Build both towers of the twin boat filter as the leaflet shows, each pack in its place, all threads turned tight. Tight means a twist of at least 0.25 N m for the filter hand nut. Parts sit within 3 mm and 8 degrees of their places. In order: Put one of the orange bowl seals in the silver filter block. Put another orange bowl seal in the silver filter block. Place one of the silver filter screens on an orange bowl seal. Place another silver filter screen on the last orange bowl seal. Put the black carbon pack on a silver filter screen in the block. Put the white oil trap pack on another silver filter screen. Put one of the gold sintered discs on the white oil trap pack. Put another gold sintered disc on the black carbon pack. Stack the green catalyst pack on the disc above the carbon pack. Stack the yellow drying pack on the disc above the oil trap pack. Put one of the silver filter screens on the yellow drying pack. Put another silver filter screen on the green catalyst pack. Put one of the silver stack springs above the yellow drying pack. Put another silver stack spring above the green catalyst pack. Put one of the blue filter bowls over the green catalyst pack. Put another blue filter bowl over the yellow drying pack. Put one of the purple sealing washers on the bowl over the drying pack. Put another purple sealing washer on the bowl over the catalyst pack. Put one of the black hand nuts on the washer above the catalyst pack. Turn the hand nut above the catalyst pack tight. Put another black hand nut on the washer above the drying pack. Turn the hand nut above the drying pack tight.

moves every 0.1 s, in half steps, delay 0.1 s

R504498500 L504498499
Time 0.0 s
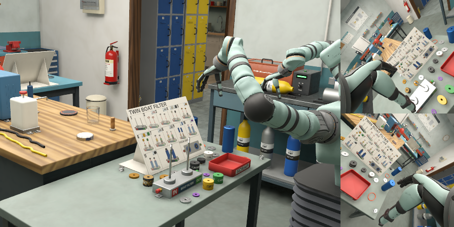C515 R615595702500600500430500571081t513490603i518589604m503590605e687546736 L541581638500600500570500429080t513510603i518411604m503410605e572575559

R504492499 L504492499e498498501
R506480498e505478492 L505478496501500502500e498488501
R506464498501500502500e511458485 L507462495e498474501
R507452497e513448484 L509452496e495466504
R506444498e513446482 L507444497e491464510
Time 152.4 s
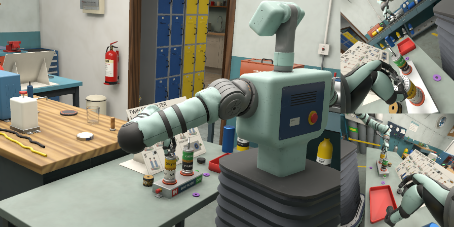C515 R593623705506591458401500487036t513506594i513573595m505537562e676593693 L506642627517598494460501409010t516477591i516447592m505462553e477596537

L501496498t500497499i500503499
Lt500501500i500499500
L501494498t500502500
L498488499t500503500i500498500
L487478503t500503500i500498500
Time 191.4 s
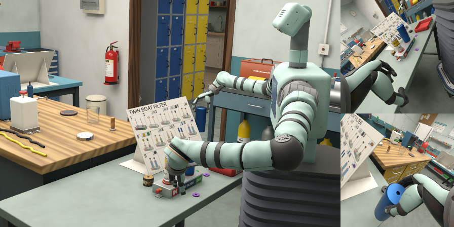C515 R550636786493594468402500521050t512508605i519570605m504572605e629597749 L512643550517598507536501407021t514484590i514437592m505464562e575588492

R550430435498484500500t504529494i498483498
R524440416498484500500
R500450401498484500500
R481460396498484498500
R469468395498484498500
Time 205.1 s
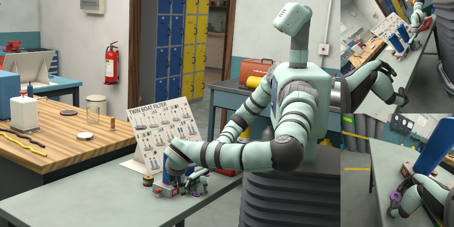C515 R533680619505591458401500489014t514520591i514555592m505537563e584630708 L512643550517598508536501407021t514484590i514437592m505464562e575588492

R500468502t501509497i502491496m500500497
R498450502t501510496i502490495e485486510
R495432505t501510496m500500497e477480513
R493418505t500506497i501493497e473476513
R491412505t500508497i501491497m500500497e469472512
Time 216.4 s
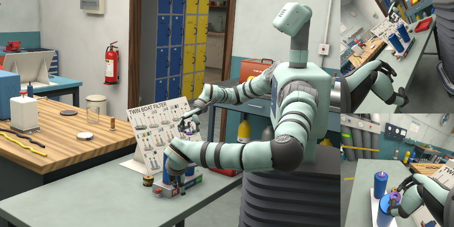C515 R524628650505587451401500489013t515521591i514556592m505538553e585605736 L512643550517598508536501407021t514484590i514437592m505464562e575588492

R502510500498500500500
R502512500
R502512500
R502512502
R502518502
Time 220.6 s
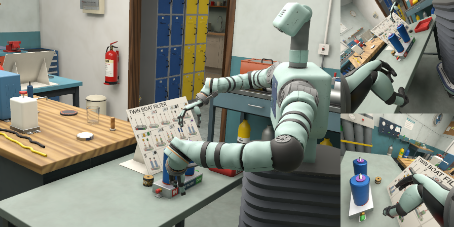C515 R528627684502591459400500495057t513505604i517574606m503575606e607586752 L512643550517598508536501407021t514484590i514437592m505464562e575588492

R527492603518508500500t500502500i500501500
R527492603518508500500t500504500i500496500m500496500
R525492604518508500500t500495500i501500500
R525494604518508498500
R525494604518508498500i500501500
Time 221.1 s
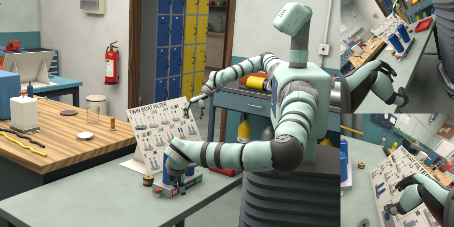C515 R534625713499597474400499503047t513512605i518571606m503572606e622562754 L512643550517598508536501407021t514484590i514437592m505464562e575588492

R525492604518508498500
R525492604518508498500
R525492602518510498500t500499500
R525492604518510498500
R523494606516508498500
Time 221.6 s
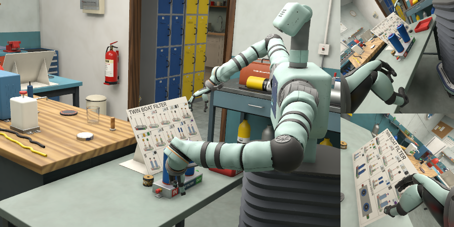C515 R540624742499600490401500511051t513508605i518572606m503571606e625541749 L512643550517598508536501407021t514484590i514437592m505464562e575588492

R521498606514506498500
R515508607510504499500
R505520604
R489538592
R473558576
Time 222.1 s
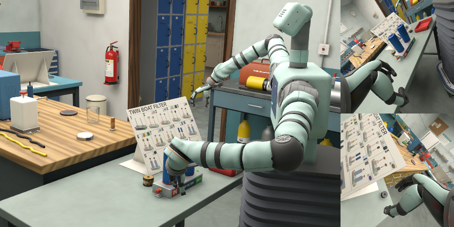C515 R544626771500600500401500516052t513507605i518572606m503571606e626544750 L512643550517598508536501407021t514484590i514437592m505464562e575588492

R458574550
R444582523
R438586506
R437586496
R441586493
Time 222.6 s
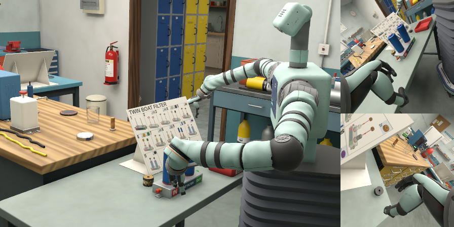C515 R531647784500600499401500516052t513507605i518572606m503571606e616574755 L512643550517598507535501407021t514484590i514437592m505464562e575588492

R447584495
R463570493
R479550493
R491526495
hold
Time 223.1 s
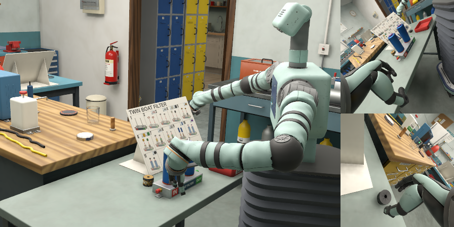C515 R520667783500600500401500516052t513507605i518572606m503571606e601594748 L512643550517598507536501407021t514484590i514437592m505464562e575588492

hold
hold
hold
hold
R500498498
hold
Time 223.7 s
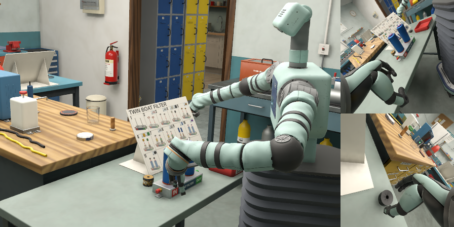C515 R519668783500600500401500516052t513507605i518572606m503571606e600595748 L512643550517598507536501407021t514484590i514437592m505464562e575588492

R502496498
hold
hold
R501516496
R501532494
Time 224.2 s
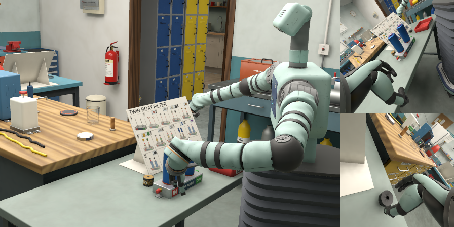C515 R519669783500600500401500516052t513507605i518572606m503571606e600595748 L512643550517598507536501407021t514484590i514437592m505464562e575588492

R501532494
R501522496
R502510498
hold
hold
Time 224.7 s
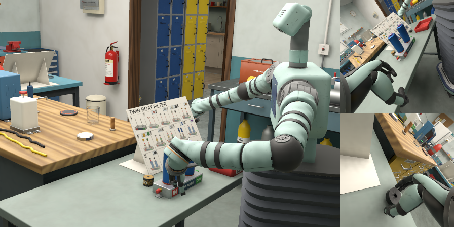C515 R519676781500600500401500516052t513507605i518572606m503571606e598600745 L512643550517598507536501407021t514484590i514437592m505464562e575588492

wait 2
R502498498t500505500i500496500m500494500
R500500498t500511500i500490500m500488500
R502500500t500512500i500490500m500487500
R502498500t500511500i500488500m500488500
R502498500t500499499i500498499m500498499
Rt501511498i500492498m500496498
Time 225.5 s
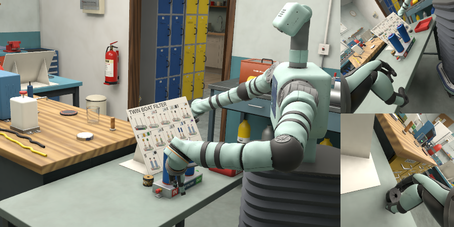C515 R519676781500600500401500516034t513515605i518563606m503561606e597600745 L512643550517598507536501407021t514484590i514437592m505464562e575588492

Rt502524494i500486496m500493497
R502496500t503533489i499481494m501490496
R504482500e505484509
R508464499500498500500t503532489i499479494m501488496e516470518
R522442497500488500500e535460526
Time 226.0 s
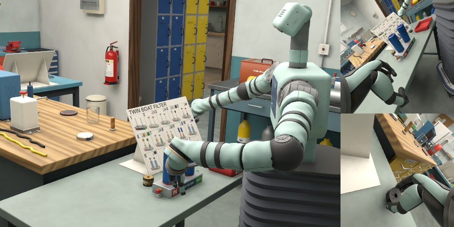C515 R519675782500600500401500516032t513517604i517561605m503560605e598599745 L512643550517598507536501407021t514484590i514437592m505464562e575588492

R536422498498478500500e550450530
R548408498498472500500
R554404497498468500500
R556404497498468500500
R556406495498468500500
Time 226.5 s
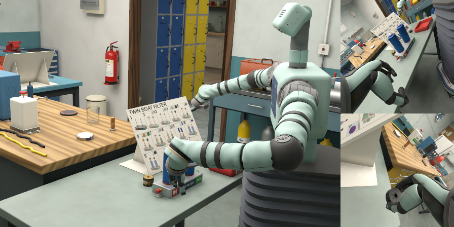C515 R529655781500600501400500496031t513517604i518561605m504560605e612585753 L512643550517598507536501407021t514484590i514437592m505464562e575588492

R553406487498468500500
R549408474498468500500
R540416451498468498500
R529428428500468498500
R513446410498468500500e521452493
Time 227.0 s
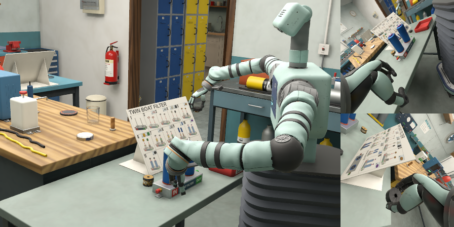C515 R542631775500600501406500467031t513517605i518561605m504560605e625565755 L512643550517598507535501407021t514484590i514437592m505464562e575588492

R499462399498466498500e514494498
R489476397498468498500
R483488397498468500500
R479494396498468500500
R477496394498468500500
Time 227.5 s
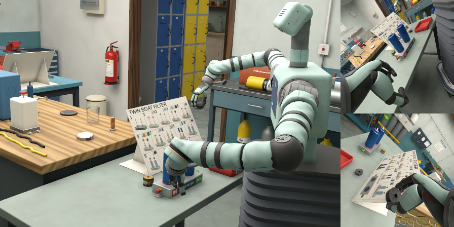C515 R541623749500600501420501441031t513516605i518561605m504560605e627560754 L512643550517598507535501407021t514484590i514437592m505464562e575588493

R477496394498468502500
R477496396498468502500
R475496396498468500500
R475496396498468500500
R475496396498470500500
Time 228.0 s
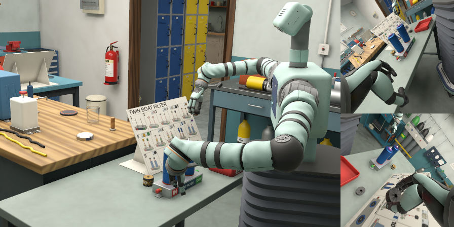C515 R534623720500600501441501419031t513516605i518561605m504560605e617572755 L512643550517598507536501407021t514484590i514437592m505464562e575588492

R477498396498470500500
R477498396498470502500
R477496396498468502500
R477496398500468500500
R477496398500470500500
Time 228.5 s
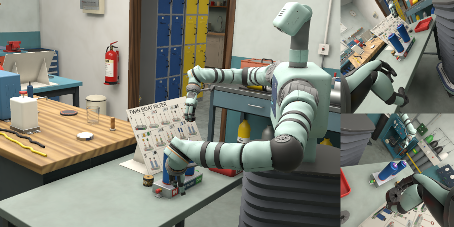C515 R527623692500600500467500405031t513516605i518561605m504560605e596584750 L512643550517598507536501407021t514484590i514437592m505464562e575587492

R479498398498470502500
R477498398498470502500
R477496398498470500500
R479496400498470500500
R483498415500476502500
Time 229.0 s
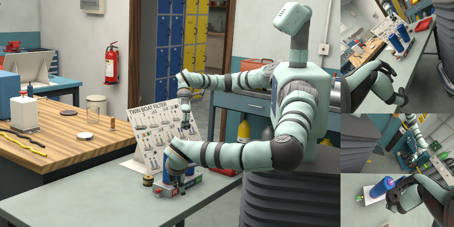C515 R521623663501600500496500400031t513516605i518561605m504560605e572590735 L512643550517598507536501407021t514484590i514437592m505464562e575587492

R488498437500484502500
R494496465498492502500
R499496488498496500500
hold
hold
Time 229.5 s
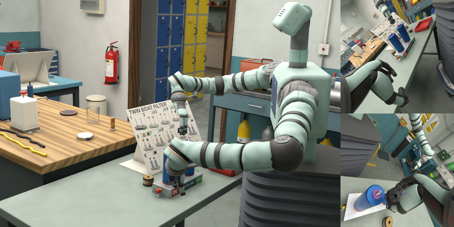C515 R517623648500600500511500401031t513516605i518561605m504560605e561591723 L512643550517598508536501407021t514484590i514437592m505464562e575587492

hold
hold
hold
hold
R504498503
hold
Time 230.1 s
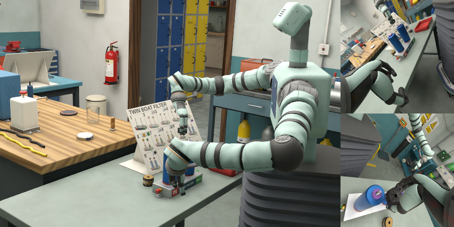C515 R517623648500600500511500401031t513516605i518561605m504560605e561591723 L512643550517598508536501407021t514484590i514437592m505464562e575587492

hold
R502496502
hold
R504496501
R516496502
R529498502
R531502504
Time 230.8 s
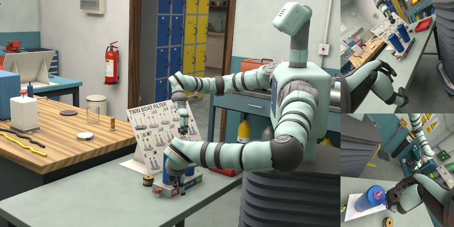C515 R519623648500600500511500401031t513516605i518561605m504560605e562591724 L512643550517598508536501407021t514484590i514437592m505464562e575587492

R529504504
R520506501
R510508501500500500500
R504510501
R502512502
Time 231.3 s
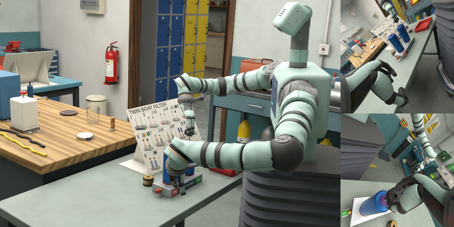C515 R524625649500600500511500401031t513516605i518561605m504560605e565593727 L512643550517598508536501407021t514484590i514437592m505464562e575587492

R502516502
R504520501
R504512501
R502502502
hold
